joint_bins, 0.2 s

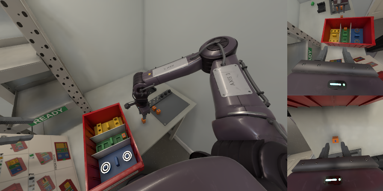R joints 111 34 -128 106 -62 10 -117, 461 -176 95, 0 -2 -100, 100 9 -1, 38. L joints 98 88 -72 119 -77 35 -136, 423 258 336, 22 -60 -77, -97 -7 -23, 50. Torso joints 788. Base. Head -24 45. Camera 130 -33 645, 64 -29 -71, -41 -91 0

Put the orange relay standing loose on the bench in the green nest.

122 134 132 125 126 125 119 88 128 128 128 128 128 128 128 115 128 128 128 128 128 128
